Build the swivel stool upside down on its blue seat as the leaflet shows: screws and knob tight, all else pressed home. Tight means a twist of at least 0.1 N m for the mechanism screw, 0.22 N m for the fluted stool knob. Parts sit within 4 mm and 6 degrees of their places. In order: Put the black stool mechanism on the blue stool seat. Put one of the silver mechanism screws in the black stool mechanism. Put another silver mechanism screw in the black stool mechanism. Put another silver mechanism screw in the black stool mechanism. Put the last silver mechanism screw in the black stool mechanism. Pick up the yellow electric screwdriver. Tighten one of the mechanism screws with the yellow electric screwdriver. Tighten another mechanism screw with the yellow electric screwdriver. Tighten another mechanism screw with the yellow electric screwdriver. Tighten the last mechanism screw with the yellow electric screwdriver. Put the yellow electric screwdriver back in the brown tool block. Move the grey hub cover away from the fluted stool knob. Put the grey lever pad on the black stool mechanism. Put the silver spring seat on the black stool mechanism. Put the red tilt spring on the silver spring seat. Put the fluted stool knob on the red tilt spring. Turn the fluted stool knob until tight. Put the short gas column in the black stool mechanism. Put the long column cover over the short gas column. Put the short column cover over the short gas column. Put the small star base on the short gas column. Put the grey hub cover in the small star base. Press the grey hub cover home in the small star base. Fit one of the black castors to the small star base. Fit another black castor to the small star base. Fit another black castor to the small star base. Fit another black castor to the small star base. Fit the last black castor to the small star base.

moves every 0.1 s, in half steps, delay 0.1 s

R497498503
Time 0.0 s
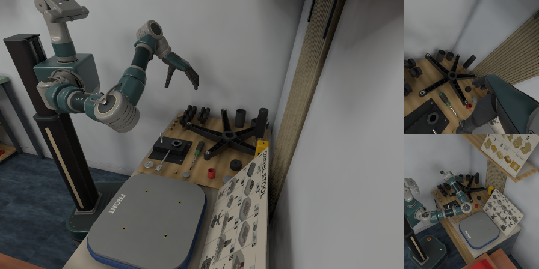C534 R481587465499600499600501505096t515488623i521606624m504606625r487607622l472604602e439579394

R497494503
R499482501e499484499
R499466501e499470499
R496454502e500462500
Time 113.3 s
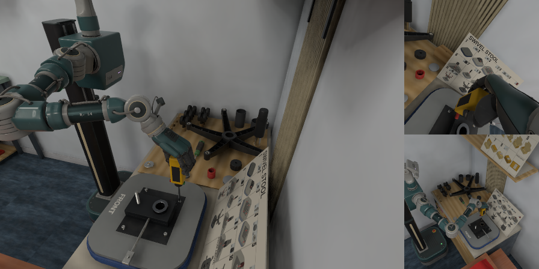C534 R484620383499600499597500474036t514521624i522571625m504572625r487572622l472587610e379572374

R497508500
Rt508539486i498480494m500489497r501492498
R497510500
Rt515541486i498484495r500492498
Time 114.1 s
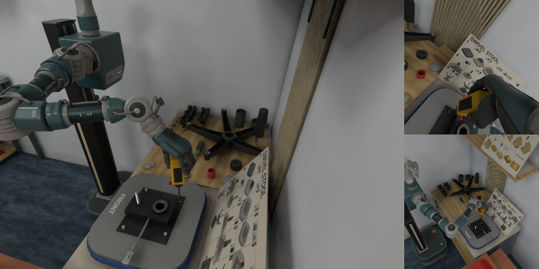C534 R484620383500600499597500476035t502519623i521566624m506572625r487576622l472587610e379572374

Rt526543484
hold
hold
R497502500
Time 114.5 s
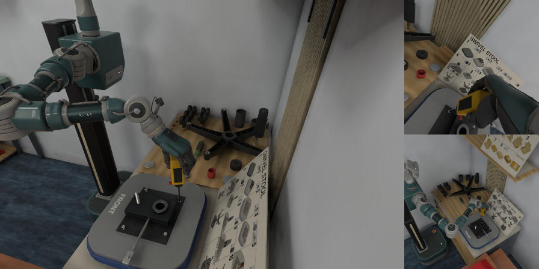C534 R484620383500600499597500476035t504519623i521567625m506572625r488576622l472587610e379572374

R497496500500504500500
R497492500500496500500
R497488500500488500500
R497486503499482499500t524543483i498484494m498488496r500492498
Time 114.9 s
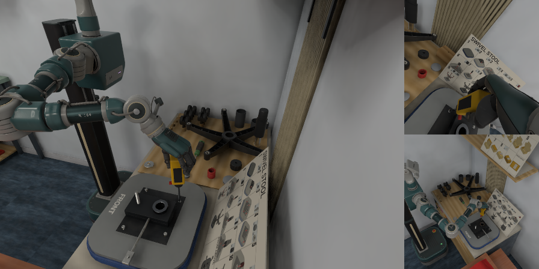C534 R484620383499600500598501478035t505519623i521567625m506573626r488576622l472587610e378571374

R497488503499482499500
R497486503499482499500
R497486503499480499500t519541483i499481494r500493498
R497486506499480499500
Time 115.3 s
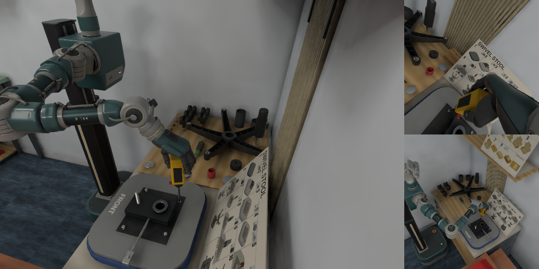C534 R483620382499600500600501494036t512520624i520570625m504573626r487574621l472587610e377571374

R497484506500480500500
R497484506500480500500t514540484i499478493
R496484504499482499500
R496484504499490499500t499538485i501477493m501488496r502497500
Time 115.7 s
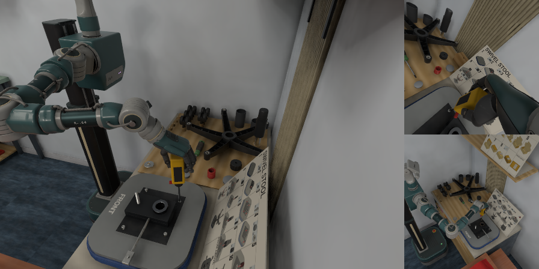C534 R483620382499600500599501514035t520522624i520572625m503572626r486571620l472587610e377571374

hold
hold
R496500502
Rt501538485i499477493r500495499
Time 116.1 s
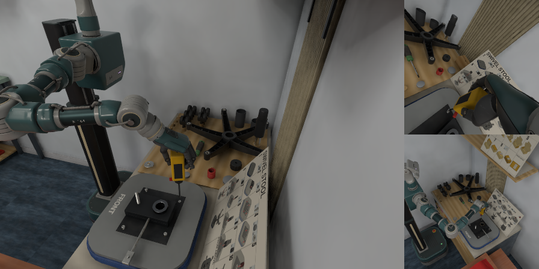C534 R483617383500600499598500519035t520522624i521573626m504572626r488571621l472587610e378571374

hold
hold
hold
R497476503
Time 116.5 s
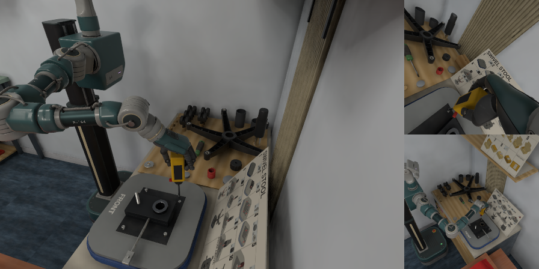C534 R483618382499600499598501519035t520522624i521573626m504572626r487571621l472587610e378571374

R497452500
R495434488500504500500
R490432469500512500500
R484452443499522499500
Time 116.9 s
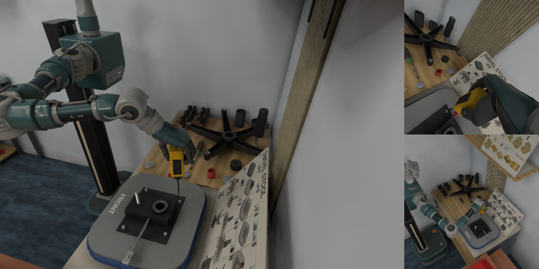C534 R483612382499600499598501518035t520522624i521573626m504572626r487571621l472587610e378570374

R477478423497532500500
R477494415497536500500
R478500416496536499500e482490500
R479506422494534500500t502538485e486490501
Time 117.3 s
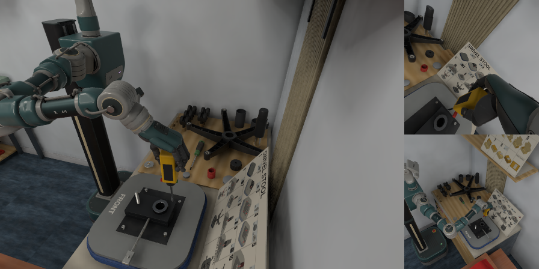C534 R479605368499600499600501500035t520522624i521573626m504572626r487571621l472587610e374568374

R481514432496530502500
R486532455497520500500
R493544481499510499500
R496540496
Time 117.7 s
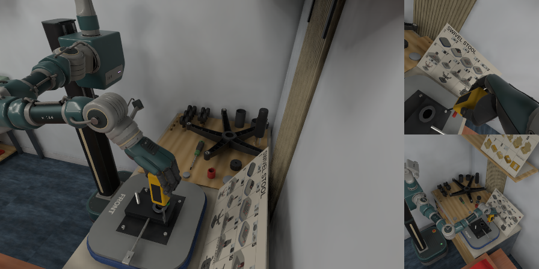C534 R475609351498600497597501476035t521522624i521573626m504572626r487570621l472587610e372567374

R499528501
R499514504
hold
hold
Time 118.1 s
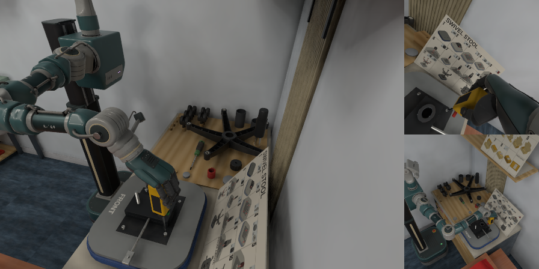C534 R475616350498600496597501474035t521522624i521573626m504572626r487570621l472587610e371568374

R497496503
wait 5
R500498503
R499502501
R499506501
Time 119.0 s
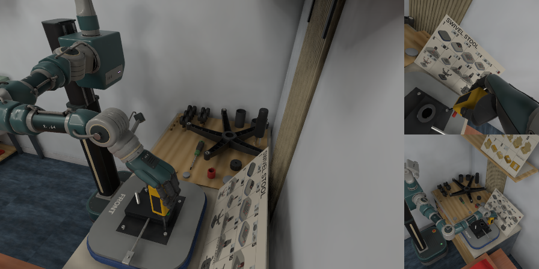C534 R475616350498600496597501474035t521522624i521573626m504572626r487570621l472587610e371568374

R499508501
R500508503
R499506504
R497506503
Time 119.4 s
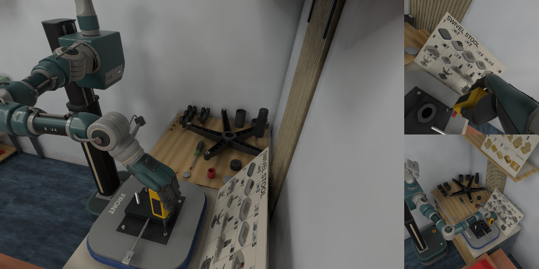C534 R475619350498600496597501474035t521522624i521573626m504572626r487570621l472587610e371568374

R497508503
hold
R499508501
R499510501
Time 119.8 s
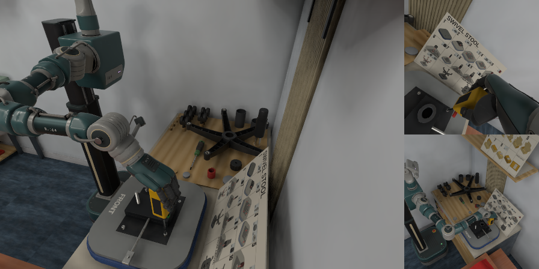C534 R475619350499600496597500474035t522522624i521573625m504572625r487570621l472587610e371569374

hold
R497508503
hold
R497508503t499537485r501495499
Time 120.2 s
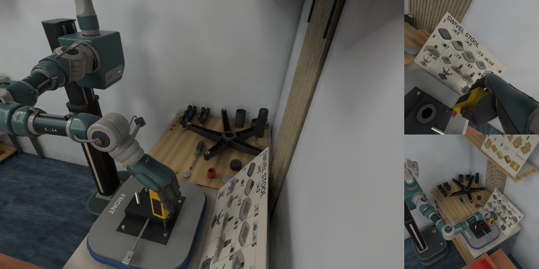C534 R475619350499600496597500474035t522522624i521573625m504572625r487570621l472587610e371569374

hold
hold
hold
hold
